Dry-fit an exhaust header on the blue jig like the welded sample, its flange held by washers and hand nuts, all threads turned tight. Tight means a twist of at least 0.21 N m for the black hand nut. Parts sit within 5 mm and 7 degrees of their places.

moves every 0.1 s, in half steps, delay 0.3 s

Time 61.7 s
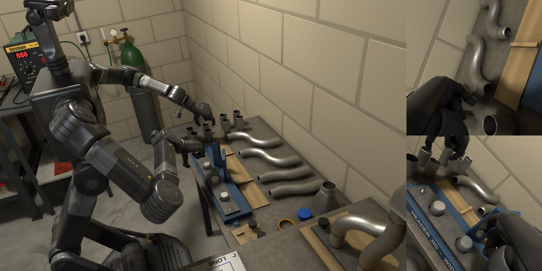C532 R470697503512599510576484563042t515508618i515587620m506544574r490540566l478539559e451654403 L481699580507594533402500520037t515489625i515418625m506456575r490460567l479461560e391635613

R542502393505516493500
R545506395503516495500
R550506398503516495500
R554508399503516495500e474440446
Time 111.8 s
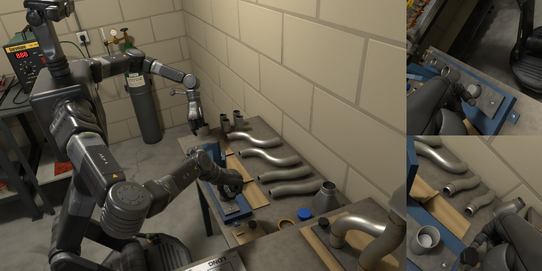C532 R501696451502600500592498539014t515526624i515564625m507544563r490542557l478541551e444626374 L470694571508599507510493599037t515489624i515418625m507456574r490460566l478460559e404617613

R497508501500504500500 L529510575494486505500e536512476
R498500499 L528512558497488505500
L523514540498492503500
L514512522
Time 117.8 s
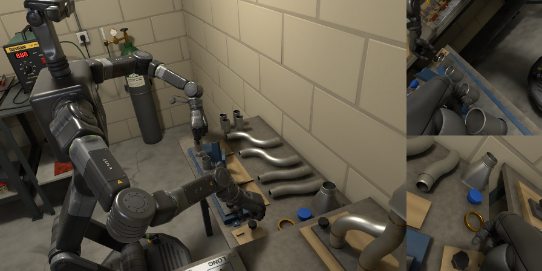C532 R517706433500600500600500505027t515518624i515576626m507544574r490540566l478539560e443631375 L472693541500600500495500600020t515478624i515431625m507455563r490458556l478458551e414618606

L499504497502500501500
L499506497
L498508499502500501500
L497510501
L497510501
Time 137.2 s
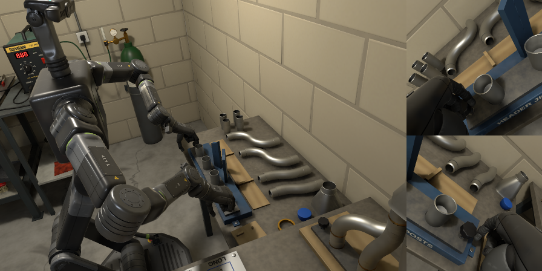C532 R490706444500600500595500530034t515514624i514583625m506543574r490540566l479539560e441623371 L457706548500600500405500470033t515486624i516420626m507457574r490460566l478460559e404629610

R530500535i501505501 L531500533i499495500
R550500512i501505500 L548500511i499493500
R564500491i500505500 L563498492i499491500
R560500480i499506500 L558498482i500493500
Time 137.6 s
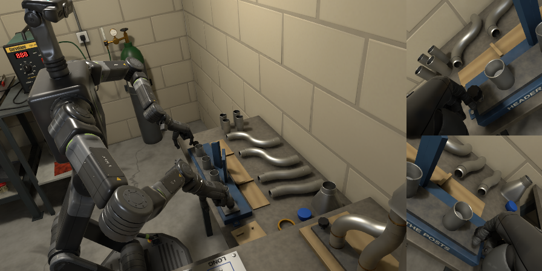C532 R488706453500600500595500530030t515514624i515575626m506543574r490540566l479539560e445628375 L455707556500600500405500470029t515486624i515427625m507457574r490460566l478460559e399626613

R537500482 L535496485i501496500
Ri499500500 Li501500500
Li501502500
Ri500498500 Li500503500
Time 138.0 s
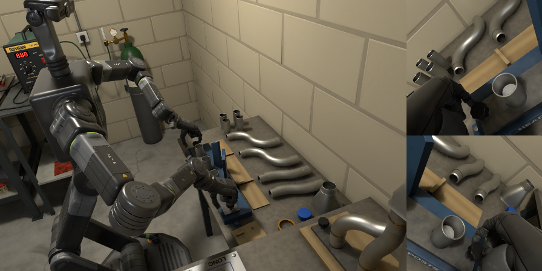C532 R499707452500600500595500530033t515514624i515581626m506543574r490540566l479539560e447628376 L466707555500600500405500470033t515486624i514418625m507457574r490460566l478460559e405627610

hold
hold
R489496498 L489498498
R480496491 L480496491e499496502
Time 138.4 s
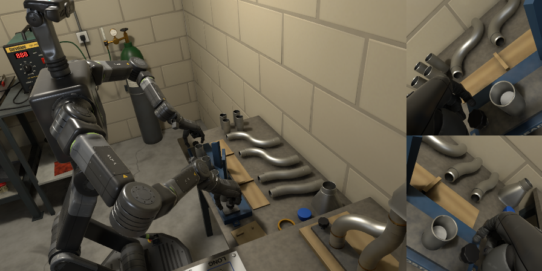C532 R499707451500600500595500530033t515514624i515580626m506543574r490540566l479539560e447628376 L466707555500600500405500470033t515486624i515420625m507457574r490460566l478460559e405627610

R475496476 L475498476
R474498463 L477498463
R470500465 L469500464
R462500481i501495499 L461500478i501506500
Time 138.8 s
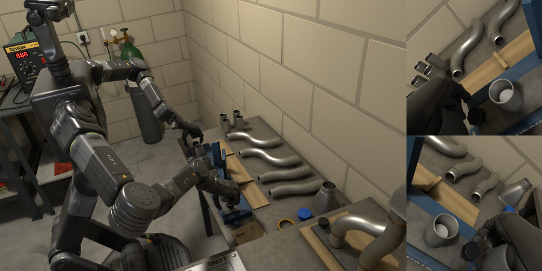C532 R497706450500600500595500530033t515514624i515580626m506543574r490540566l479539560e445626374 L464706554500600500405500469033t515486624i515419625m507457574r490460566l478460559e405627610

R461498505 L458500505i500507500
R465496527e505506506 L462500527i500506500
R478496546 L478502546
R497498554 L497502554i498500500
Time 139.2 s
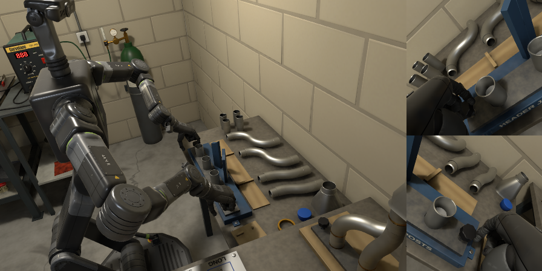C532 R491707444500600500595500530033t515514624i515580625m506543574r490540566l479539560e441624371 L459706548500600500405500470034t515486624i516418625m507457574r490460566l478460559e404629609

R519500542i501505501 L519502542i498497500e491480513
R536500522i500505501 L536500525i498494500
R542500495i500505501 L542498495i499494500
R538500473i499507501 L535498473i500495500
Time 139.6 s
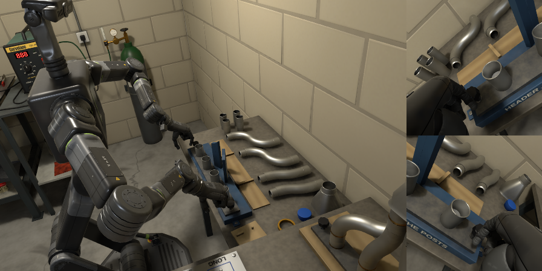C532 R487706452500600500595499530030t515514624i516575625m506543574r490540566l479539560e444627375 L455706555500600500405500470030t515486624i515425625m507457574r490460566l478460559e398626614

R523500453i498506500 L519498458i501497500
R506500446i498502500 L501498450
R481500458i498496500 L479498456i503504500
R464498478i499494500 L462498474i502508500
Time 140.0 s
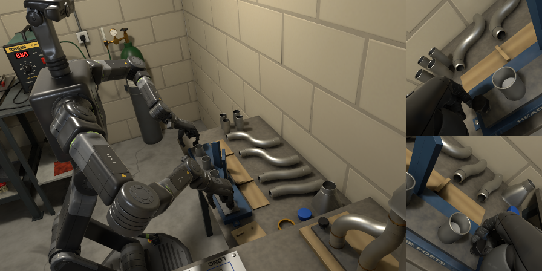C532 R495706452500600500595500531034t515514624i517584626m506543574r490540566l479539560e445626375 L462707555500600500405500469034t515486624i513416625m507457574r490460566l478460559e404627611

R461496505i499494500 L458500505i501508500e482500512
R465496527i500494499 L465500530e471490521
R481498545 L481502545e469484525
R497500554 L498500552e470482523
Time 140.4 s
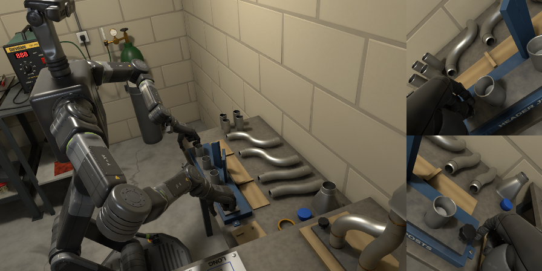C532 R491707444500600500595500530034t515514624i514583626m506543574r490540566l479539560e441624371 L458706548500600500405500470033t515486624i516419625m507457574r490460566l478460559e404629609

R519500542i501503501 L521502541i499496501e487486513
R536500522i501506501 L536502525i498493501e504490501
R542500495i500506501 L541500497i499492501e525498488
R540500474 L538500473i499490500e536506479
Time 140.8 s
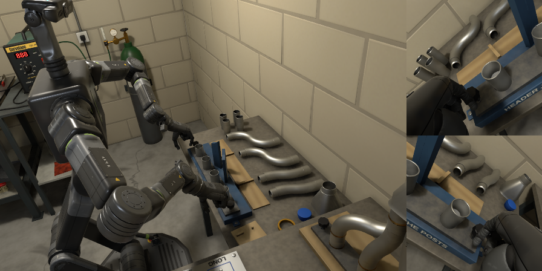C532 R487706452501600500595499530030t515514624i515575625m506543574r490540566l479539560e444628375 L455706555500600500405500470030t515486624i516426625m507457574r490460566l478460559e399626613

R527500453i499507500 L523498455i501492500e537512474
R509500441i498506500 L506496446
R483502450 L483496454i503503500
R464500475i498494500 L465498474i502507500
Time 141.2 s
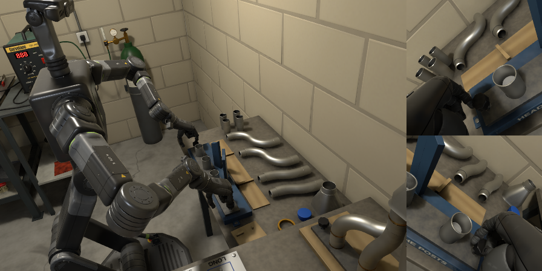C532 R494706453500600501595500532033t515514624i518581626m506543574r490540566l479539560e445627375 L461707556500600500405500469034t515486624i513416625m507457574r490460566l478460559e404627611

R461498505i499494500 L458498505i501507500
R466496528i499494500 L465500530i500506500
R481498545i500496500 L483500546
R497498554i501499500e526522525 L501502552e475480522
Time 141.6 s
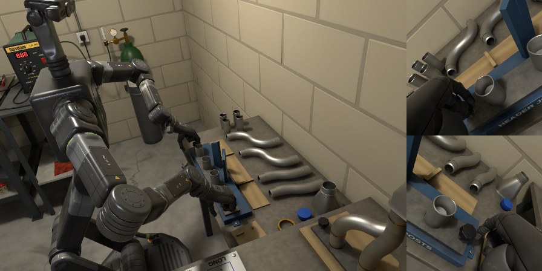C532 R491707444500600500595500530034t515514624i514583625m506543574r490540566l479539560e441624371 L458707548500600500405500470034t515486624i516417625m507457574r490460566l478460559e404629609

R519500542i501503500 L522502542i498496500e492480512
R537500523i501505500 L537502523i498494501
R542502495 L544498496i499493501
R539500471i500506500 L538498473i499493501
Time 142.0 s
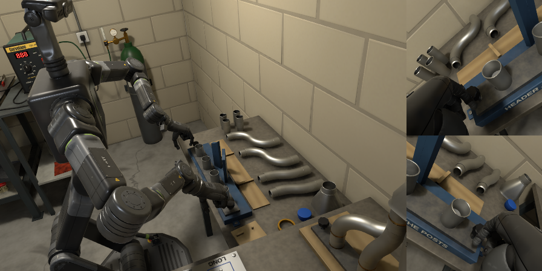C532 R487706452501600500595499530030t515514624i514576625m506543574r490540566l479539560e444628375 L454707555500600500405500470030t515486624i516426625m507457574r490460566l478460559e399626613

R524500454i499506500 L522496457i501496500
R508500442 L502498451
R481500453 L481498458i503504500
R465498474i498493500 L465498474i502507500e502508497
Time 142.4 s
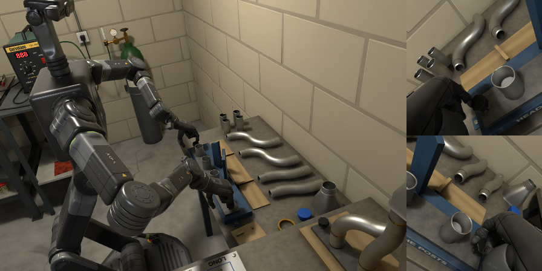C532 R494707452500600501595500532034t515514624i518582625m506543574r490540566l479539560e445626375 L462707555500600500405500469034t515486624i513416626m507457574r490460566l478460559e404627610

R461498505i499494500 L459498503i501508500e485498511
R466498528i500495500 L464498528i500507499e471490521
R481498545 L481500545e466484525
R498498552i502500501 L499502550i498499500
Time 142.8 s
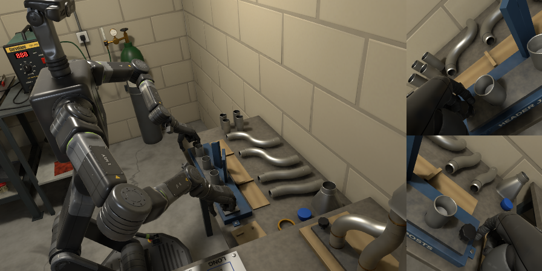C532 R491707444500600500595500530034t515514624i514583625m506543574r490540566l479539560e441624371 L458707548500600500405500470034t515486624i516418626m507457574r490460566l478460559e405629609

R521500541i501504501 L522502542
R540500523i501505501 L539502524i498493501
R556500500 L558500501i499492501
R567500483i499506500 L565498484i500493500
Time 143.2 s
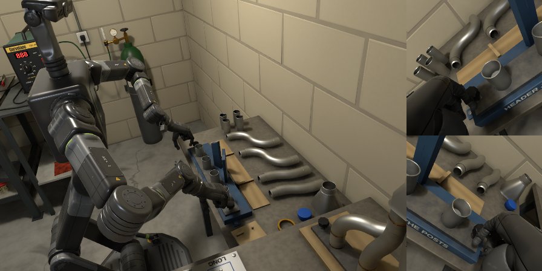C532 R487707452500600500595499530030t515514624i515576625m506543574r490540566l479539560e444628375 L455707555500600500405500470029t515486624i516426625m507457574r490460566l478460559e399626613

R548500479i499504500 L546496483
R520498489 L518496491i501500500
Ri500499500
Li500502500
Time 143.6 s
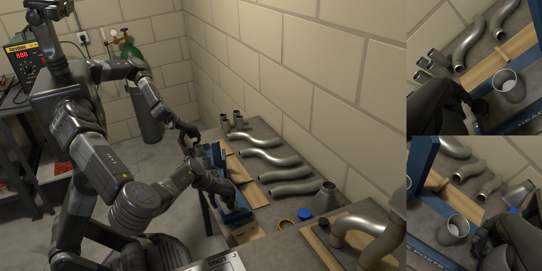C532 R498707452500600500595500530033t515514624i516580626m506543574r490540566l479539560e447628377 L465707556500600500405500469033t515486624i514419625m507457574r490460566l478460559e405626610

hold
R499498502 Li500501500
L497498501
L489498498e501496503
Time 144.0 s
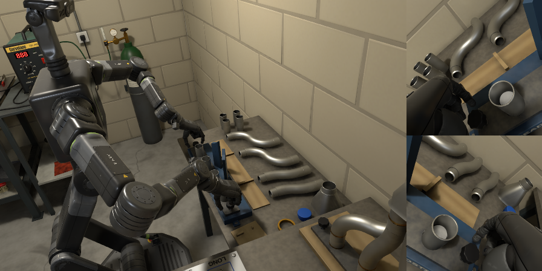C532 R499707451500600500595500530033t515514624i515580626m506543574r490540566l479539560e447628377 L466707555500600500405500470033t515486624i515420625m507457574r490460566l478460559e405626610

L478496493e499498502
L475496476e506506495
L476498464e512514486
L470500462e509516487
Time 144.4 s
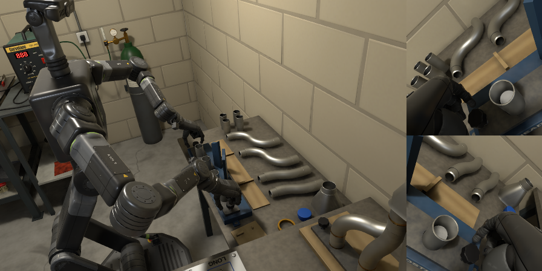C532 R499707451500600500595500530033t515514624i515580626m506543574r490540566l479539560e447628377 L465707555500600500405500470033t515486624i515420625m507457574r490460566l478460559e405626610

L463500477i501507500e497512498
L457500502i500509500e480502511
L462502527i500509499e468494522
L478500546e465484527
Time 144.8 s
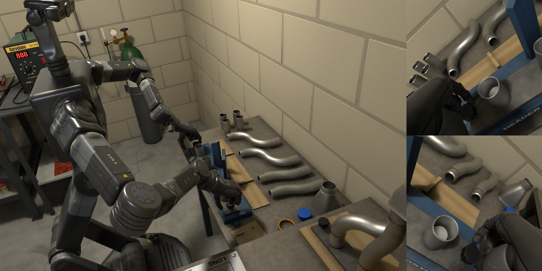C532 R499707451500600500595500530033t515514624i515580626m506543574r490540566l479539560e447628377 L461707549500600500405500470036t515486624i515414625m507457574r490460566l478460559e406628608

L496502553i498500500
L519500540i498495501
L534500521i498493501
L539498495i499492501
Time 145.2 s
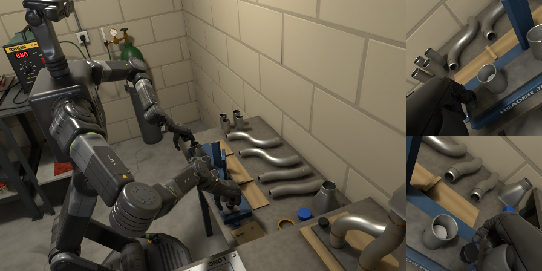C532 R499707451500600500595500530033t515514624i515580626m506543574r490540566l479539560e447628377 L455707553500600500405500470029t515486624i516428624m507457574r490460566l478460559e400626613

L537498474i500491500
L523498455i501493500
L504498447e534512475
L482498459i503504500
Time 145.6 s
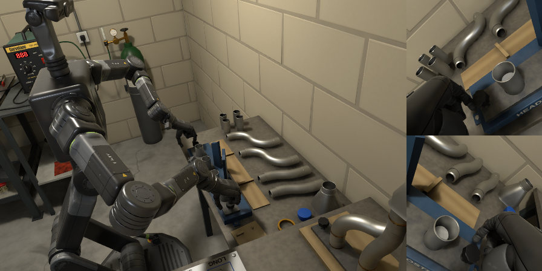C532 R499707452500600500595500530033t515514624i515580626m506543574r490540566l479539560e447628377 L460707557500600501405500468032t515486624i513421625m507457574r490460566l478460559e402626612

L465498476i502508500
L459498503i501508500
L462500527i500508500
L478500546
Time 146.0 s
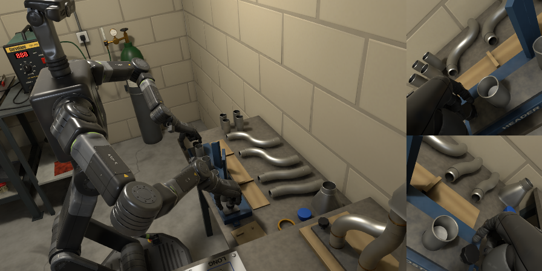C532 R499707451500600500595500530033t515514624i515580626m506543574r490540566l479539560e447628377 L461707549500600500405500469036t515486624i515414625m507457574r490460566l478460559e406629608

L498502552
L519500542i497496501e489482512
L536500525i497493501e509486501
L542500499i498491501e525496488
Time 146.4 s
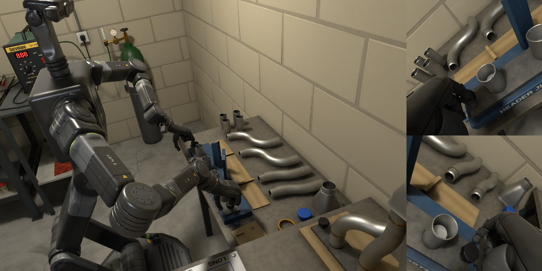C532 R499707451500600500595500530033t515514624i515580626m506543574r490540566l479539560e447628377 L454707553500600500405500470029t515486624i517427625m507457574r490460566l478460559e400627613

L539500475i499490501e537504477
L523498455i501492500
L504498447
L482498459i503504500
